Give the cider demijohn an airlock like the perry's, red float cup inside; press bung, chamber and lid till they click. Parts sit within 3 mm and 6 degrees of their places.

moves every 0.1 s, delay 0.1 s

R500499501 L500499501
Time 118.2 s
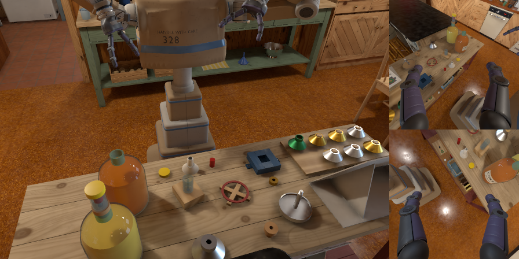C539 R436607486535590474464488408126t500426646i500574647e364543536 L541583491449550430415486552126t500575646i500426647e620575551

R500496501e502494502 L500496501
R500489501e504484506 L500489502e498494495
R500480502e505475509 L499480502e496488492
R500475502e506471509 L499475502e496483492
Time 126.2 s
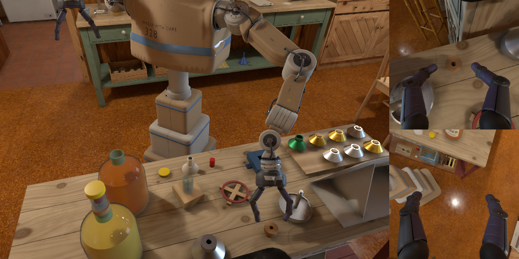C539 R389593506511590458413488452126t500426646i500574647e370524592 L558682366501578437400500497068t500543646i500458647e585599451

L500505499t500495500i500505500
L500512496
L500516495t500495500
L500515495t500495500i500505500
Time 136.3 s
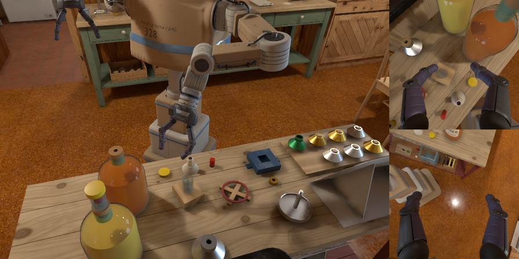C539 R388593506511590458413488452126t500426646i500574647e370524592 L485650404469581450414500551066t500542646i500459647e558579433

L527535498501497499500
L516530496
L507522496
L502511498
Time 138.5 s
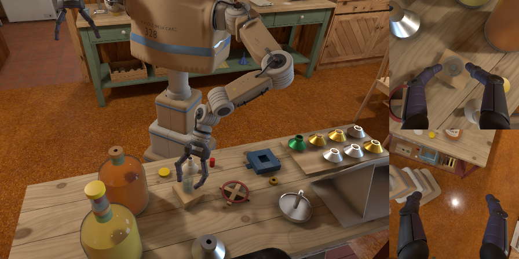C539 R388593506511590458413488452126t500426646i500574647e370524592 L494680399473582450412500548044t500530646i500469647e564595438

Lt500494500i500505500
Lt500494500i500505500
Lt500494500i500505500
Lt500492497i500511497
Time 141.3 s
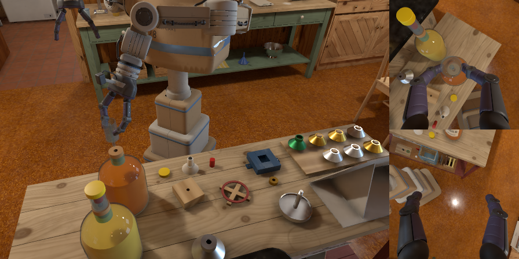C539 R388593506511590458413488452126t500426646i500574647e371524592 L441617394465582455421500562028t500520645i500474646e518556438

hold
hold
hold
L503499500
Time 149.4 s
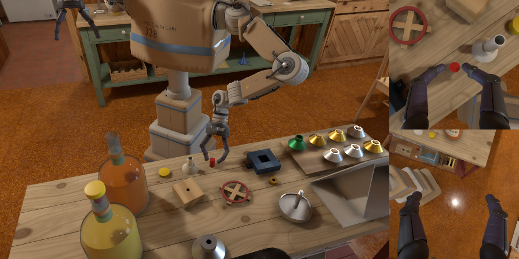C539 R388593506511590458413488452126t500426646i500574647e370524592 L518689436484586451405500531030t500523646i500476646e576597444

Lt500496500i500505500
Lt500496500i500505500
Lt500496500i500505500
Lt500496500i500505500
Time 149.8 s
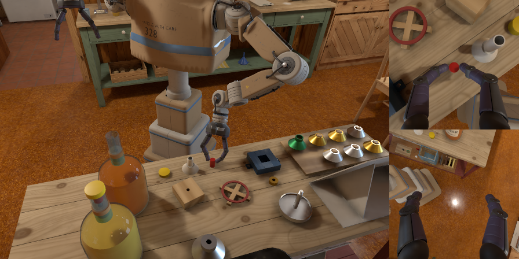C539 R388593506511590458413488452126t500426646i500574647e370524592 L518689436484586451405500531020t500519646i500482646e576597444

Lt500499500i500502500
L501498500t500496498i500506497
L500489497t500493497i500511495
L500477493500501500500t500492497i500513495
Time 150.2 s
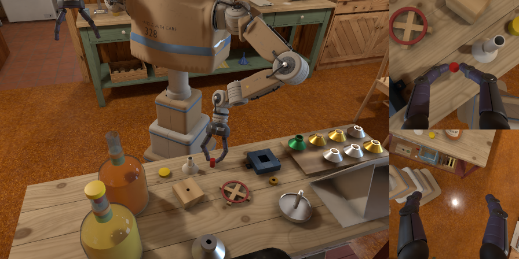C539 R388593506511590458413488452126t500426646i500574647e370524592 L518689436484586451405500531017t500517646i500483646e576597444

L499467484500502500500t500492497
L498461474500503500500
L495459469500503499500
L491458469500503499500
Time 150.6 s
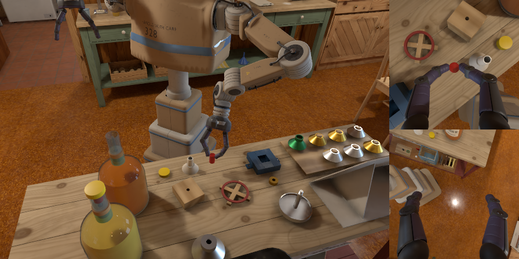C539 R388593506511590458413488452126t500426646i500574647e370524592 L517674427481586452406499535016t500517646i500484646e578589443

L485458471500503499500e488470489
Re500500499 L481457473500504500500e486471490
L477457478500504500500
L474457481500504499500
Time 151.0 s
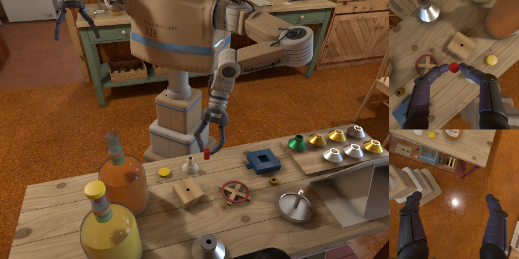C539 R388593506511590458413488452126t500426646i500574647e370523592 L510657415479586453409500540016t500517645i500484646e574577439

L471457484500505499500
L469458485500505500500
L467459488500504500500e475471495
L465459489499504500500e471466497
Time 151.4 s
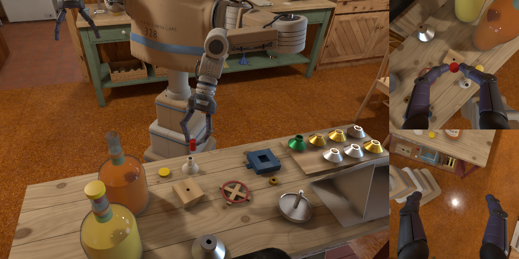C539 R388593506511590458413488452126t500426646i500574647e370524592 L497639408476586455411500547016t500517645i500484646e566567436

L466461490499505500500e471471499
L464461491500505500500e471470502
L462461491500505500500e468473503
L462463491500504500500e467478504
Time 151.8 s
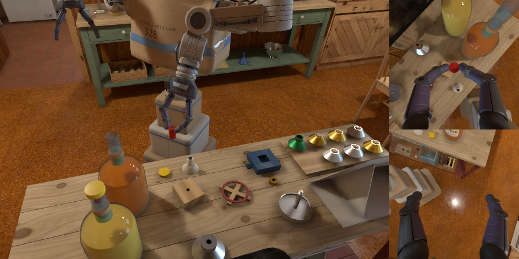C539 R388593506511590458413488452126t500426646i500574647e371524592 L481623404473586456415500552016t500517645i500484646e553553436

L460465492500504501500e465481505
L459468492499504501500e463485506
L457472490499504500500
L454478489499504500500
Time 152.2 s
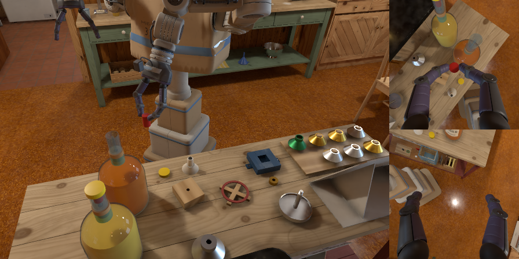C539 R388593506511590458413488452126t500426646i500574647e371524592 L464609400471586458418500557016t500517645i500484646e538544438

L454491488499504501500
L458504487499503501500
L472513490499502501500
L485517494
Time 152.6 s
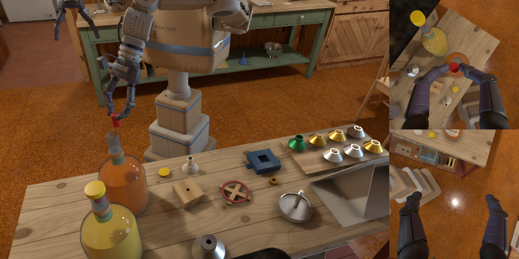C539 R388593506511590458413488452126t500426646i500574647e371524592 L444607395469586460421500562016t500517645i500484646e519544442

L497512497
L501503499
hold
hold
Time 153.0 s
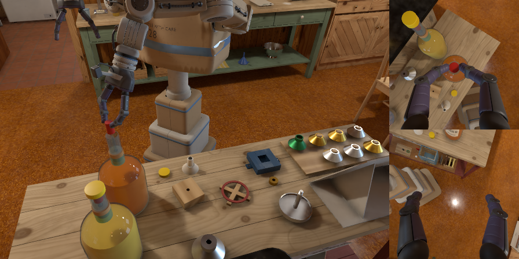C539 R388593506511590458413488452126t500426646i500574647e371524592 L442611394468586459422500562016t500517645i500484646e514547442

L502501500500500501500
L503502500501500502500
L504505500
L503509500
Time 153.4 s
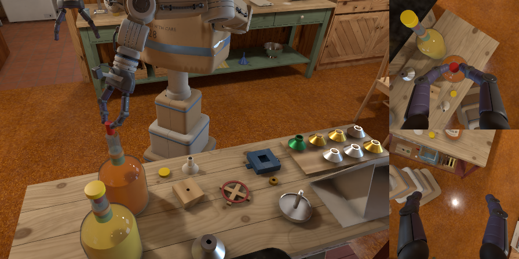C539 R388593506511590458413488452126t500426646i500574647e371524592 L442612393467585460422498562016t500517645i500484646e515548442

L502511501
L502511501
L502509501
L502505500
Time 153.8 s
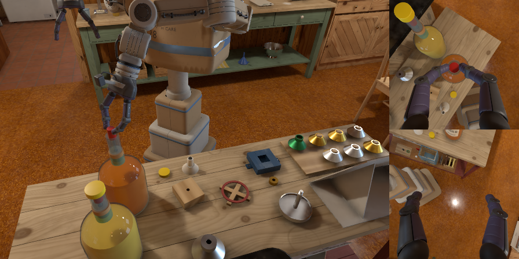C539 R388593506511590458413488452126t500426646i500574647e371524592 L442617393467585460422498562016t500517645i500484646e516551440

hold
L502500501
hold
hold
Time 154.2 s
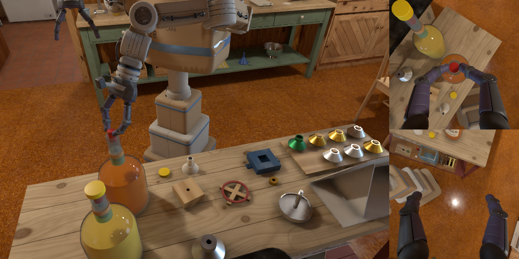C539 R388593506511590458413488452126t500426646i500574647e371524592 L442618393467585460422498562016t500517645i500484646e516552440

Lt500494498i500509497
L501499501t500498499i500503499
Lt500501500i500499500
Lt500503500i500497500
L502499501t500505500i500495500
Lt500508500i500492500
L502499501t500506500i500494500
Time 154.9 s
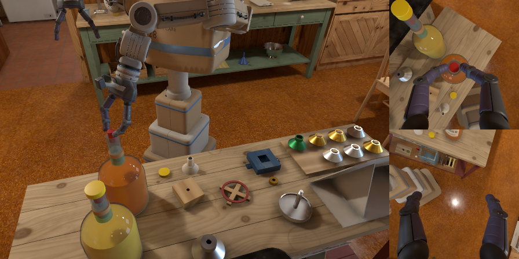C539 R388593506511590458413488452126t500426646i500574647e371524592 L442618393467585460422498562022t500520646i500481646e516552440

hold
hold
hold
L503498502t500502500i500498500
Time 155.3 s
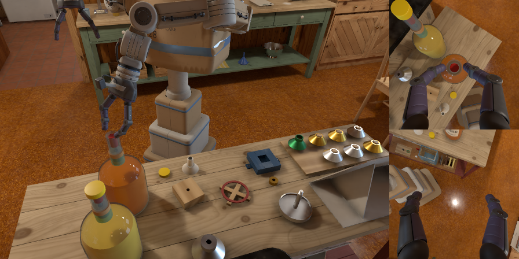C539 R388593506511590458413488452126t500426646i500574647e371524592 L442619393467585460422498562034t500526646i500475646e516552440

L508491508t500514500i500486500
L514486515t500518500i500482500
L523494525500502500500t500514500
L532508533500503499500
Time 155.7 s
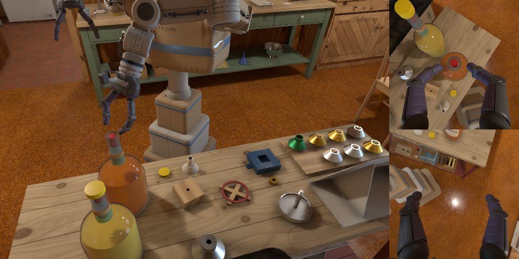C539 R388593506511590458413488452126t500426646i500574647e371524592 L445616397466585460422498562055t500537646i500465647e520549439

L533522534500503499500
L531532533500503500500
L527541529501503500500
L523544525501503499500
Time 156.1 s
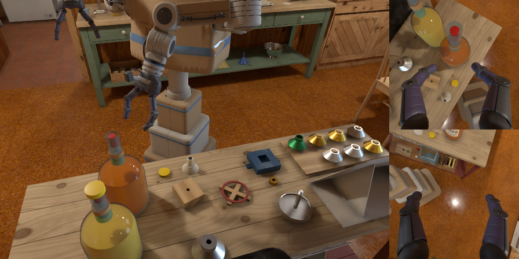C539 R388593506511590458413488452126t500426646i500574647e370524592 L458624410465585460424499565070t500544646i500457646e534552436

L520548521501504499500e510525493
L517550517500504500500
L515551515500504500500
L515552515500504499500
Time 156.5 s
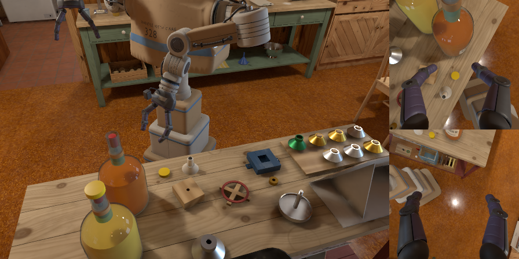C539 R388593506511590458413488452126t500426646i500574647e370524592 L466645419464585463428499569070t500544646i500457646e539563432

L514551514500503500500
L514551514500503500500
L513551512500503500500
L509548510500503500500e507533503
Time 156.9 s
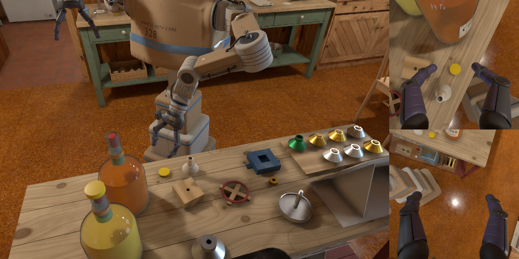C539 R388593506511590458413488452126t500426646i500574647e370524592 L472668425463586465431500573070t500544646i500457646e543579431

L505540505e500526504
L501528501
L500514500
hold
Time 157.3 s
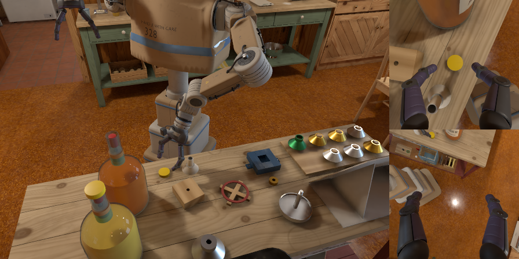C539 R388593506511590458413488452126t500426646i500574647e370524592 L474685427462586466433500574070t500544646i500457646e543591433

hold
hold
hold
L500499501
L499499501
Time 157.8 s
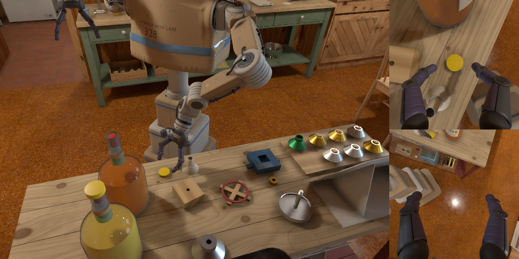C539 R388593506511590458413488452126t500426646i500574647e370524592 L474686427462586466433500574070t500544646i500457646e543592433

hold
hold
hold
L499506499t500495500i500505500
L497513498
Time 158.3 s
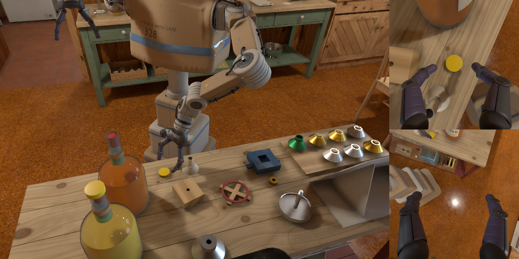C539 R388593506511590458413488452126t500426646i500574647e370524592 L473687427462586466433500574070t500544646i500457646e543592433

L496516497t500495500i500505500
L497515497t500495500i500505500
L498511498t500495500i500505500
L499507499t500495500i500505500
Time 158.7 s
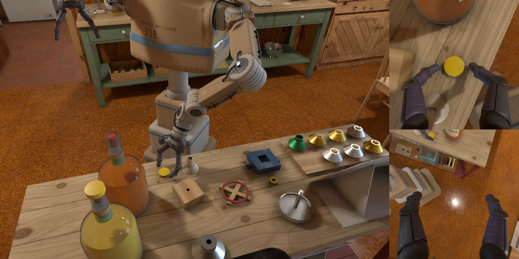C539 R388593506511590458413488452126t500426646i500574647e370524592 L472694426462586466433500574057t500537646i500463646e540596434

L500503500t500495500i500505500
Lt500495500i500505500
hold
Lt500495500i500505500
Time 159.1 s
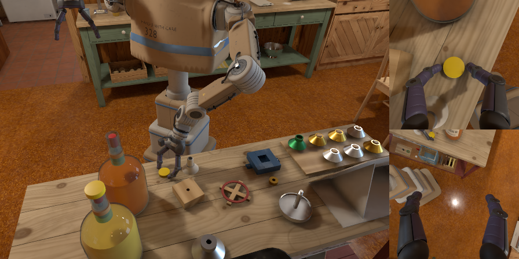C539 R388593506511590458413488452126t500426646i500574647e370524592 L471695425462586466433500574047t500532646i500468646e540597434

Lt500495500
L501498500t500495500i500505500
L501488500t500495500
L500474498t500498500
L498460495500499500500t500494498i500510498
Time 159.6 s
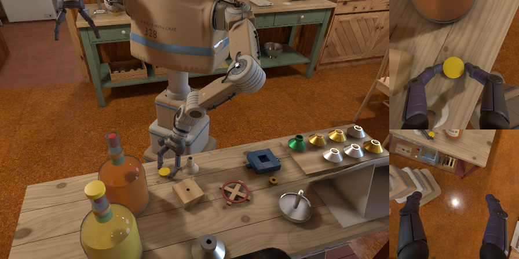C539 R388593506511590458413488452126t500426646i500574647e370524592 L471693425462586466433500574041t500528646i500470647e540596434

L496451492500498500500t500489496i500518495
L493446490500497500500t500487496i500520494
L492444489500497500500t500486496i500521494
L492446489500497500500
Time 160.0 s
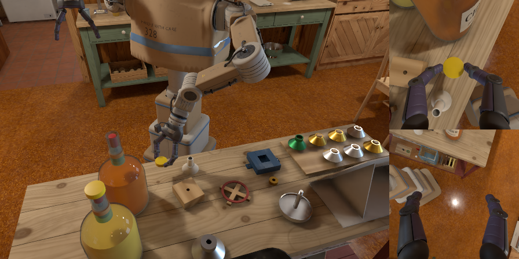C539 R388593506511590458413488452126t500426646i500574647e370524592 L469674422462586465431500573038t500526646i500472646e541584432

L491446489500497500500
L490446489500497499500e489463502
L489445488500497499500e488462504
L489446487500496499500e489464506
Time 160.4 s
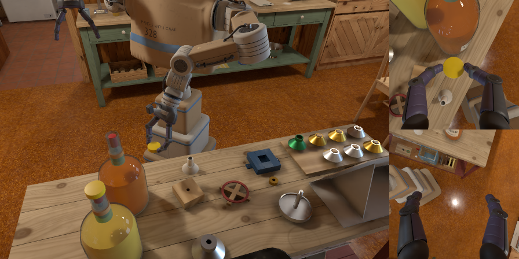C539 R388593506511590458413488452126t500426646i500574647e370524592 L465651417463585463429500570038t500526646i500472646e539569431

L488446487500496500500t500491498i500514497
L486448486500497500500t500494499i500509498
L484450484500497500500
L481453480500497500500
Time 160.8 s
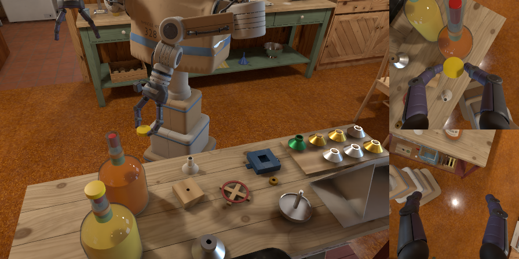C539 R388593506511590458413488452126t500426646i500574647e371524592 L459629411466586462425500566038t500527646i500472646e535555434

L477458476500497500500
L472473472499497500500
L470490471499498500500
L477506477t500492498i500511498
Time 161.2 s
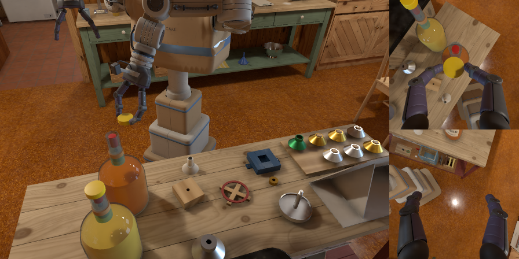C539 R388593506511590458413488452126t500426646i500574647e371524592 L449613401468586461422500563039t500527646i500472646e524548439

L487514485t500491498i500513497
L496511493t500489497i500515496
Lt500491498i500513497
L502500501t500494498i500509498
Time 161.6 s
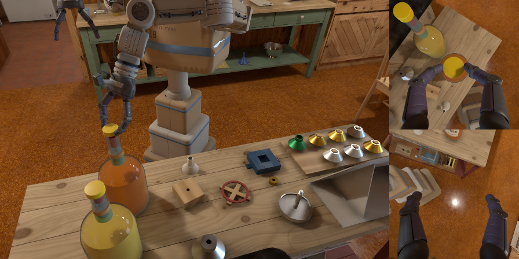C539 R388593506511590458413488452126t500426646i500574647e371524592 L442617394468586460422500562038t500527646i500472646e515551441

hold
hold
hold
L502499501500499500500
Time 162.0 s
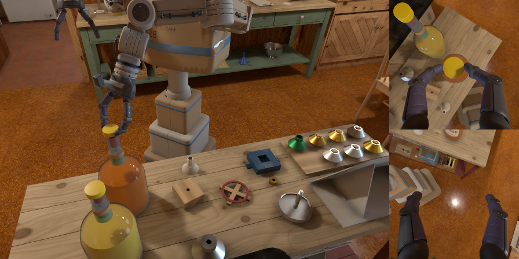C539 R388593506511590458413488452126t500426646i500574647e371524592 L442617394468586460422500562039t500527646i500472646e515551440

L503499501
hold
hold
hold
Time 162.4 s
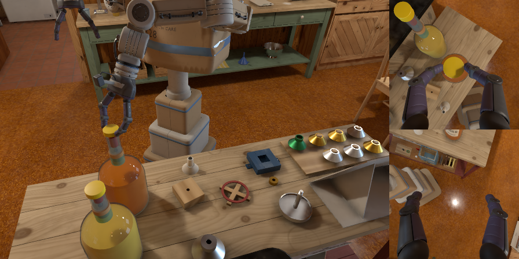C539 R388593506511590458413488452126t500426646i500574647e371524592 L442617394468586460421500562039t500527646i500472646e515551440

L501500500
L501502500
L501504500
L502505501
L502504501
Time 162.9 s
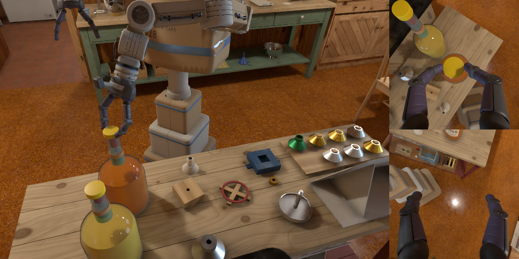C539 R388593506511590458413488452126t500426646i500574647e371524592 L442619394468586460421500562039t500527646i500472646e514552440

L502503501
L502503501
L502502501
hold
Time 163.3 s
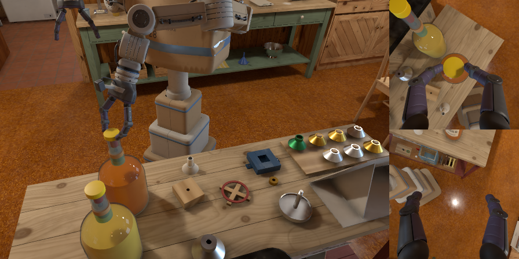C539 R388593506511590458413488452126t500426646i500574647e371524592 L442620394468586459421500562039t500527646i500472646e515553440

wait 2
Lt500497499i500505499
Lt500499500i500501500
Lt500502500i500498500
Lt500504500i500496500
Lt500506500i500495500
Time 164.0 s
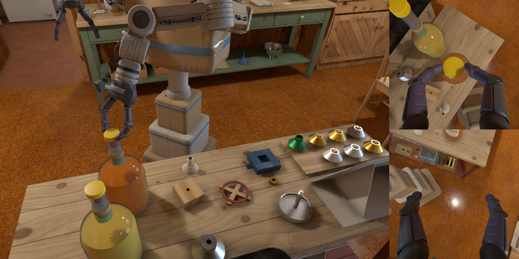C539 R388593506511590458413488452126t500426646i500574647e371524592 L442621394468586460421500562041t500528646i500470647e515554440

Lt500505500
Li500498500
hold
hold
hold
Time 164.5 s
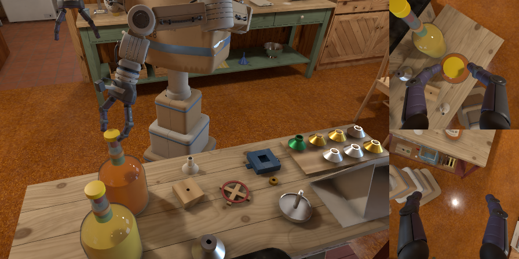C539 R388593506511590458413488452126t500426646i500574647e371524592 L442621394468586460421500562051t500534646i500466647e515554440

L502496500
L502490500
L506488498
L513490493
L518496490
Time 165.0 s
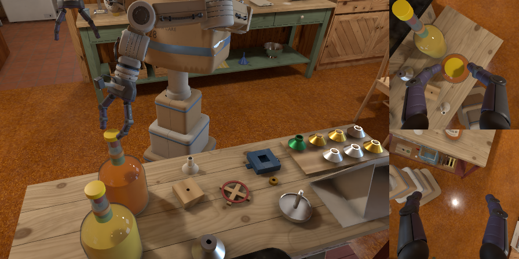C539 R388593506511590458413488452126t500426646i500574647e371524592 L443618393468586459421500562051t500534646i500466647e515552440

L520500489
L515504492
L507507497
L503509500
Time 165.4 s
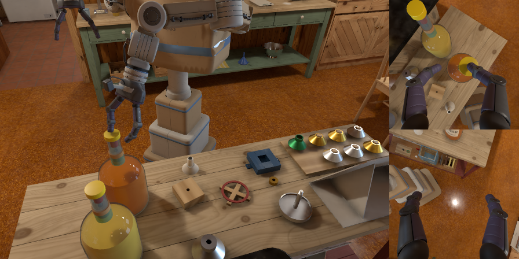C539 R388593506511590458413488452126t500426646i500574647e371524592 L449618389468586460421500562051t500534646i500466647e521552438

L502514501
L503516500
L504517500
L504517500t500501502
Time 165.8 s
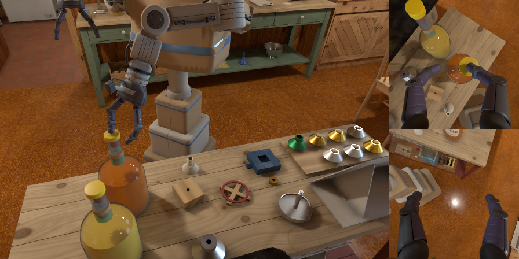C539 R388593506511590458413488452126t500426646i500574647e370524592 L449619389466585460421498562050t500533645i500466647e522553437

L504517500
L504513500t500502503
L504507500
L503500500
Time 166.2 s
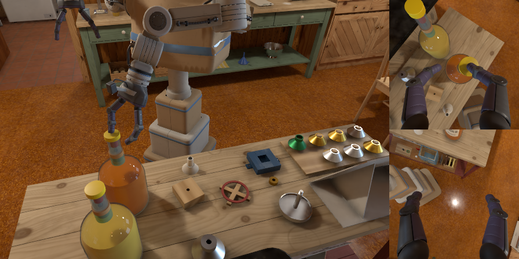C539 R388593506511590458413488452126t500426646i500574647e370524592 L449619389464585460421496562051t500534645i500466647e523554437

L502493500
L503484503
L506475508t500499500
L513474517t500499499
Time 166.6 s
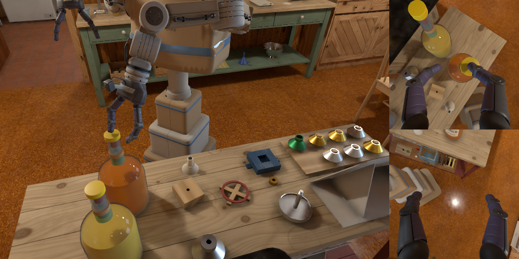C539 R388593505511590458413488452126t500426646i500574647e371524592 L449616388468586460421499562053t500536647i500466647e522551438

L523475528
L529479535e532479504
L531485538e533478507
L528489535e527479510
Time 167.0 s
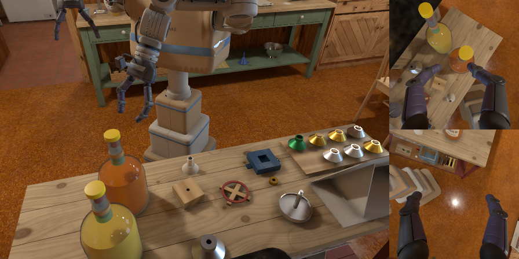C539 R388593506511590458413488452126t500426646i500574647e370524593 L457606399468585459421500562052t500535646i500466647e532543439

L522490527e520484509
L514492517e511490506
L506496508
hold
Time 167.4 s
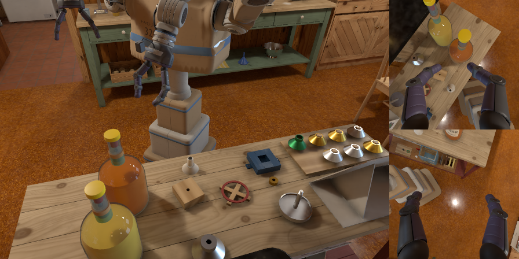C539 R388593506511590458413488452126t500426646i500574647e370524592 L467602410468585459421500562052t500535646i500466647e542536443

hold
hold
hold
hold
L501498502
